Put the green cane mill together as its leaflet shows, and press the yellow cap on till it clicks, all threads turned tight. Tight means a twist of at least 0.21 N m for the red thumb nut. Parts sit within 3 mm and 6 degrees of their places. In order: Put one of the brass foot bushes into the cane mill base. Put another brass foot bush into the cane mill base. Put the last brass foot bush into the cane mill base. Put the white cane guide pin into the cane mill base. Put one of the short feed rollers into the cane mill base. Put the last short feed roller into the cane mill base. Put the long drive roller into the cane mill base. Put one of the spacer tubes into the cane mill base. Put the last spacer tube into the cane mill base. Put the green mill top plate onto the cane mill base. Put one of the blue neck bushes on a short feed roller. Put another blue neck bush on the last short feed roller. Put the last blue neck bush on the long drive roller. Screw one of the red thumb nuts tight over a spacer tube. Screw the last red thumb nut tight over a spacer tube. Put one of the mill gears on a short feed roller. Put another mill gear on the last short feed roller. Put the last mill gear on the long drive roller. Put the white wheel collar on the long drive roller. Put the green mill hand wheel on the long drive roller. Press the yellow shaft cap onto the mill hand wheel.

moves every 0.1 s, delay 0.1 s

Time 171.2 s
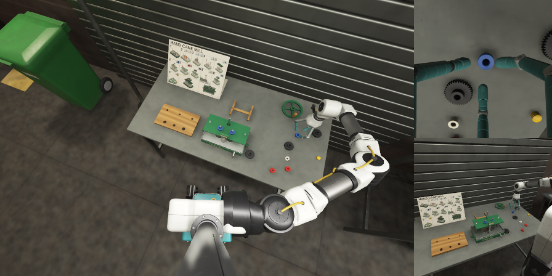C569 R646768367500600499581500442041t500473699i523514699m476514700e634658286

hold
hold
hold
R499509498
R500519497
R500525497
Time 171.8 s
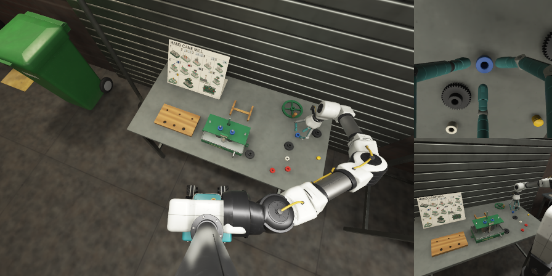C569 R647770367500600500581500441041t500473699i523514699m476514700e634659286

R500522498
R499514499
hold
R498501499
Rt500502500i498499500m503498500
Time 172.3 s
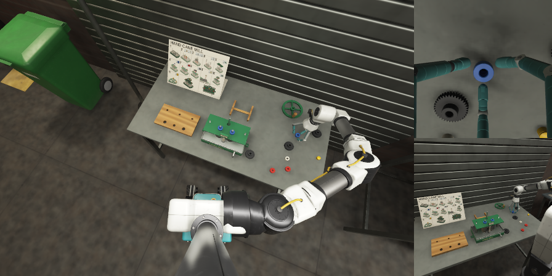C569 R647778367500600500581500441041t500473699i523514699m476514700e632663289

Rt500504500i496498500m505497500
hold
Rt500504500i496498500m505497500
Rt500504500i496497500m505497500
Rt500504500i496497500m505497500
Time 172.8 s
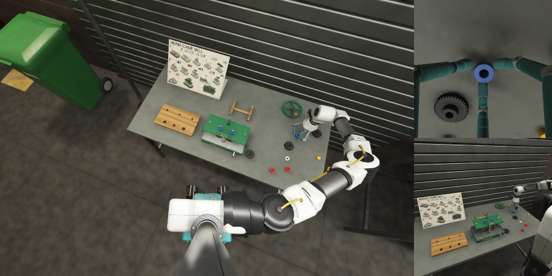C569 R647779367500600500581500441031t500477699i519511699m482511700e632663289

Rt500504500i496497500m505497500
Rt500502499i496498498m505497498
Rt500507498i489494496m511494496
Rt500512495i483491493m517490492
Rt500513496i482491494m517490493
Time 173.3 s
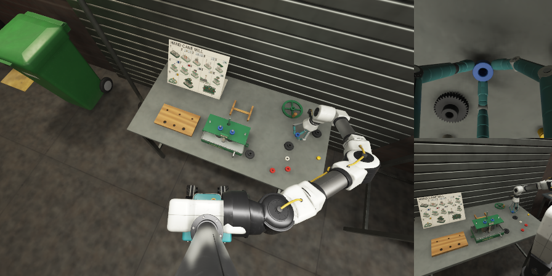C569 R647779367500600500581500441025t500480699i517509699m485509700e632663289

hold
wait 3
R498497498
hold
hold
hold
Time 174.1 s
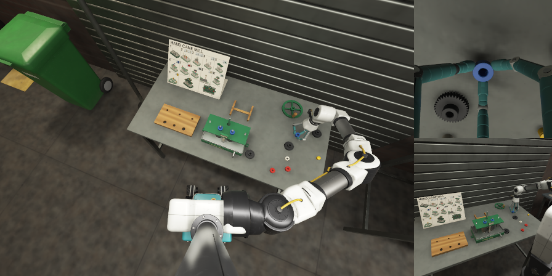C569 R647778367500600500581500441024t500481698i517509699m485508699e632662289

hold
R498489499
R496479499
R489466499
R479458498
R465454499
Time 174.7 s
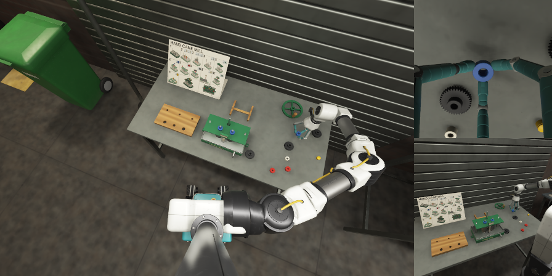C569 R645772367500600500581500441024t500481698i517510699m485508699e633660287

R454455499e504482494
R445460500
R441464500
R438468500
R438469499499500501500
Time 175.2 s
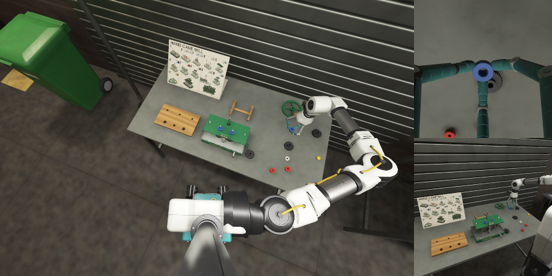C569 R626756367501600501581500441024t500481698i517509699m485508699e635653283

R437470499
R437470499
R437470500
R437470500
R437470500e489488522
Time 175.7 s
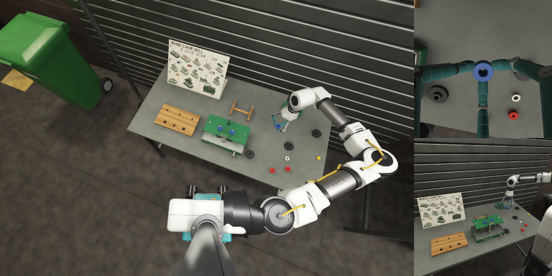C569 R601744368500600500581500441024t500481698i517509699m485508699e634650287

R438470499e488485523
R437470499
R437470499
R437470499
R437470500
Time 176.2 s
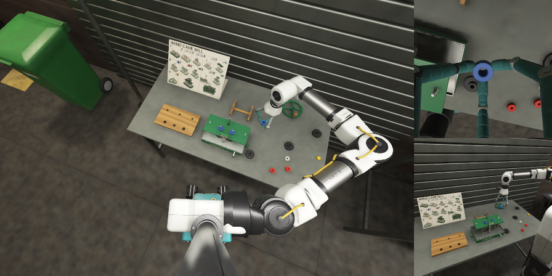C569 R576732369500600500581500441024t500481698i517509699m485508699e629644298

R437470499
R437470500
R438471499e471483532
R438471500e469484532
R440474500e467484531
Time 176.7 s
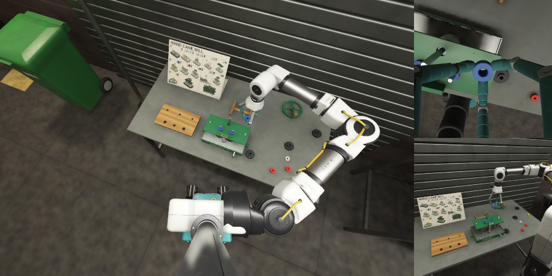C569 R551720369500600500581500441024t500481698i517509699m485508699e619639311

R443479499
R455490499
R467499499
R481503499
R491503499
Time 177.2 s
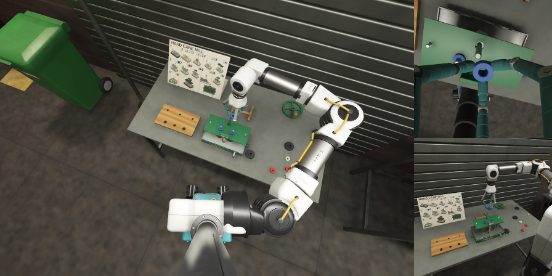C569 R532715370500600499581500441024t500481698i517509699m485508699e608634323

hold
hold
hold
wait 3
Rt500511497i483490493
hold
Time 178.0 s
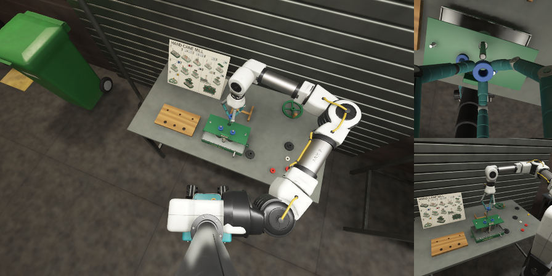C569 R531716370500600500581500441024t500481698i517509699m485508699e606635324

hold
R499503503
R499506506500500499500
R499511507
R499513506
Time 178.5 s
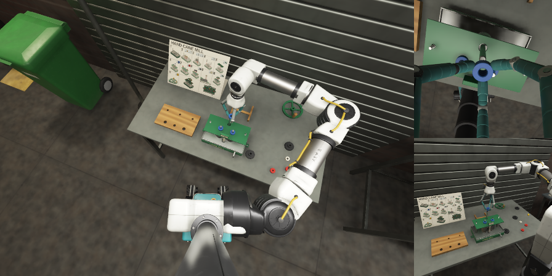C569 R531717371500600499581500441024t500481698i517509699m485508699e606635324

R499513503
R499510501501500500500
R498506500
hold
hold
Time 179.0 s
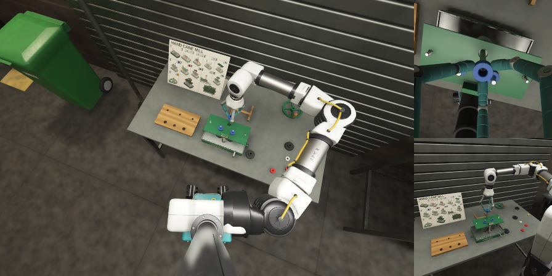C569 R531722372500600500581500441024t500481698i517509699m485508699e605638325

R499499499
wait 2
R499504499
R499509499
R499515499
R499518499
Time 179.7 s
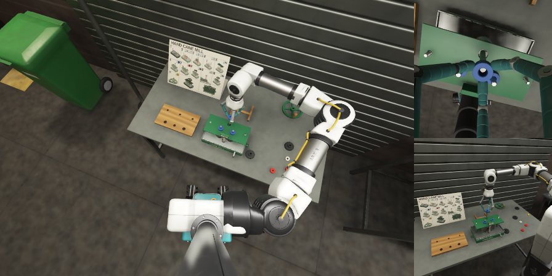C569 R531724372500600500581500441024t500481698i517509699m485508699e605638325

R499520499
R499521499
R499521499
R498521500
R499520499
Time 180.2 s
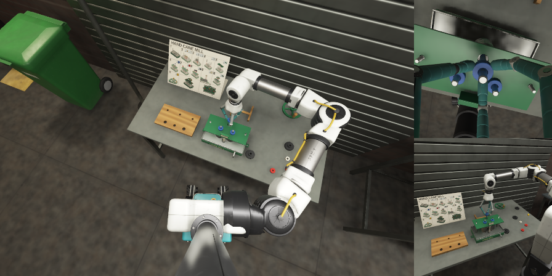C569 R531733372500600500581500441024t500481698i516509699m485508699e604642326

R499520499e498509502
R499519499500500500500e498508502
R499518499e499507501
R499516499
R499512499i483492494m517490493
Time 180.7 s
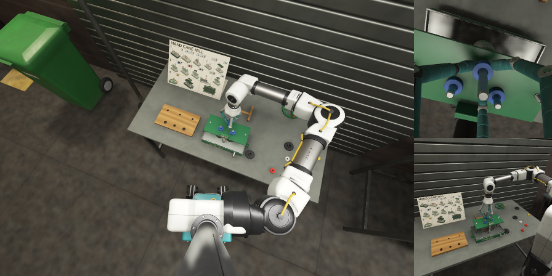C569 R531742372501600499581499441024t500481698i516509699m485508699e604646327

hold
hold
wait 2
Rt500506498i491495497m509495497
Rt500501500i500500501m500500501
Rt500499500i501500500m499500500
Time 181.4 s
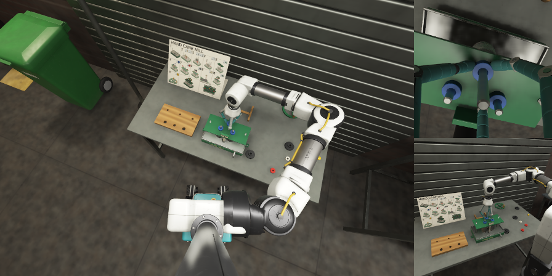C569 R531743372500600500581499441024t500481698i516510699m485508699e603647327

Rt500498500i501501500m499501500
Rt500498500i501501499m498501499
Rt500497500i502501500m498501500
Rt500495500i504502500m493504500
Ri504502500
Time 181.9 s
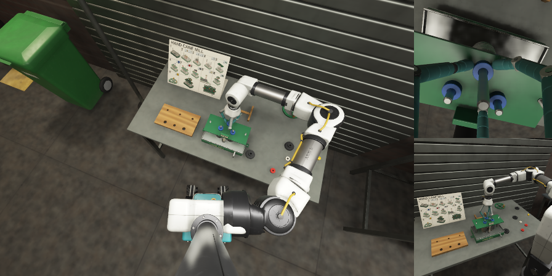C569 R531743372500600500581499441030t500478699i519511699m482510699e603647327

Rt500498501
Rt500499501i502501500
R499494499t500498501i502501501m499501500
R499485499t500498500i502501500
R500471500500501500500
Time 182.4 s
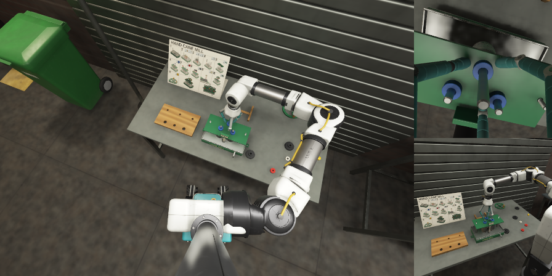C569 R531743372500600500581499441042t500473700i524514700m476514700e603647327

R501456501500502500500
R506446504500503500500
R514440508500503499500
R527447512500504499500
R542459516500504500500e520485481
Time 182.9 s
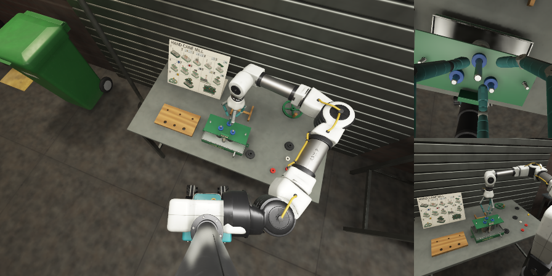C569 R534724374500600500579500439043t500472700i524514699m476514700e606640325

R555478514500504500500e527492475
R563494508500503500500e531500471
R565508497500503500500
R563515487500504500500
R560519476500504499500
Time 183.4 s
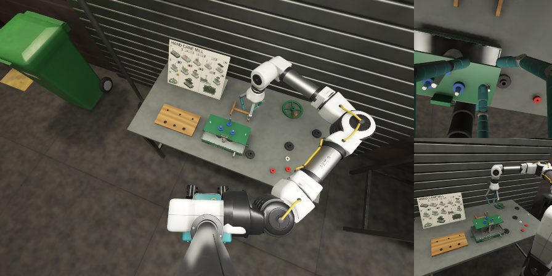C569 R557719378500600500576500435043t500472700i524514699m476514700e616637315

R556520468500504499500
R551521460500503499500
R547521455500504500500
R543521450500504500500
R538521447500504500500
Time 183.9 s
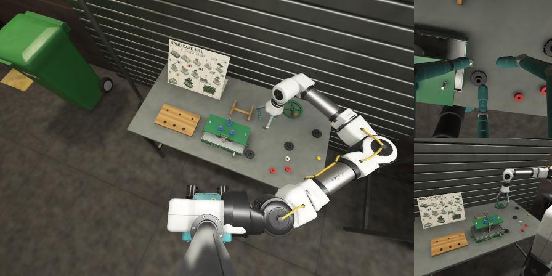C569 R579728364500600500572500431043t500472700i524514699m476514700e630643295

R534522444499503499500
R530524442499503499500
R525525440499503500500
R521527440500504500500
R517529439500504500500
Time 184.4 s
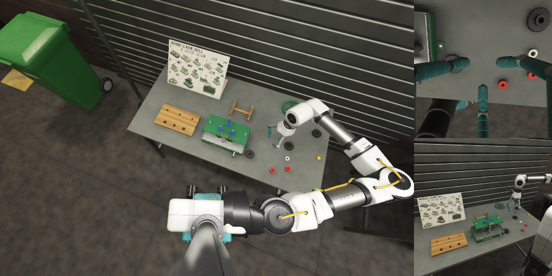C569 R592738341500600500569500427043t500472700i524514699m476514700e639649271

R514533440500504500500
R510537443499504500500
R507542446499504500500
R504546453e498506463
R502550462500503500500e498506476
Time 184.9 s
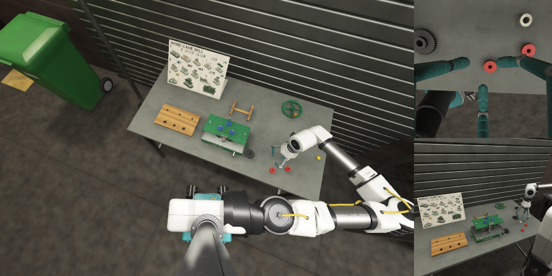C569 R597753318500600500564500423043t500472700i524514699m476514700e641653248

R500548473500503500500
R499541483
R499529491500502500500
R499516495
hold
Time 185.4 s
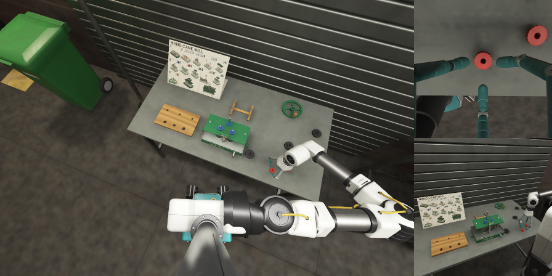C569 R598770309500600499562499421043t500472700i524514699m476514700e641655245

hold
hold
hold
R499505501
R499512502
R499519503501500499500
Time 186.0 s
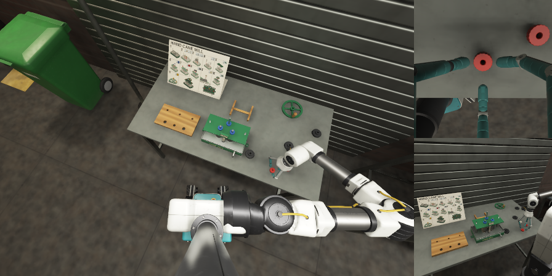C569 R598772309500600500561500421043t500472700i524514699m476514700e641655246

R499521502
R499519501
R499514499
R499508499
R499503499500500500500
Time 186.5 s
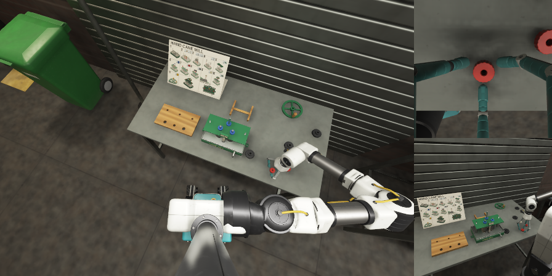C569 R598780310501600500561500421043t500472700i524514699m476514700e641656252

hold
Rt500503500i498499500m503499500
Rt500505500i496498500m504497500
R499499499t500505500m504497500
Rt500505500i496498500m504497500
Rt500505500i497498500m504498500
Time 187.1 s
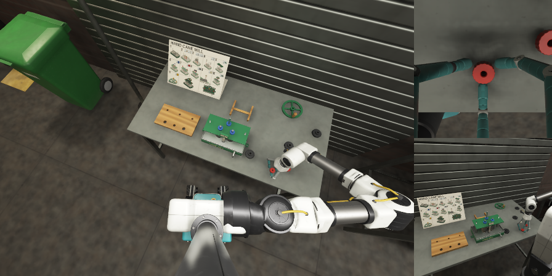C569 R598781310501600500561500421035t500476699i521513699m479512700e641656253

Rt500505500i497498500m505498500
Rt500505500i497498500m505498500
Rt500503499i497498499m504498499
Rt500509497i488493496m511493496
Rt500515495i481489493m519488492
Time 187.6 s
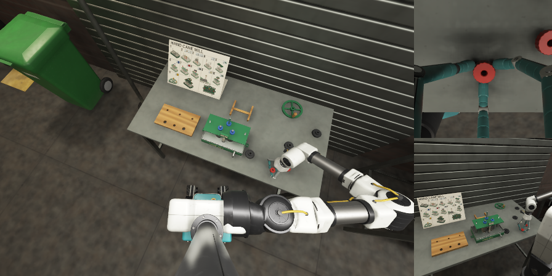C569 R598781310501600500561500421028t500481700i519511700m483511700e641656253

Rt500516494i479488492m521487491
hold
Rm520487492
hold
hold
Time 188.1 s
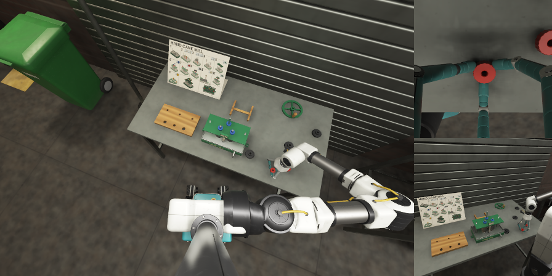C569 R598781310501600500561500421025t500482698i518511699m484510699e641656253

R498489500500499500500
R498478500500497500500
R498462502500493500500
R498451504500490500500
R497442511500487500500
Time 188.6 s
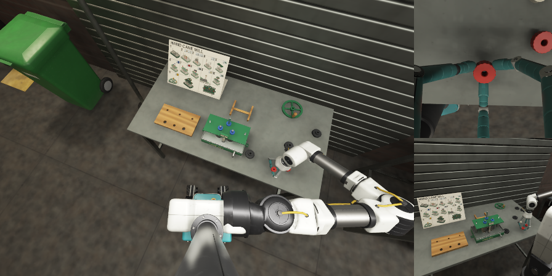C569 R598773311500600500565500424025t500482698i518511699m484510699e641655249

R496438518500485500500
R494438527500484500500t500514496i479489492
R492441534500484500500
R489446541499484500500
R486451547499484500500
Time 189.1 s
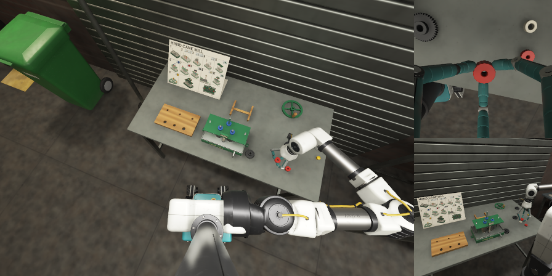C569 R596749321500600501579500439025t500482699i518511699m484510699e641654246

R481457552500484500500
R477462554500484500500
R473468555500484500500
R470472556500484500500
R466476555500484500500
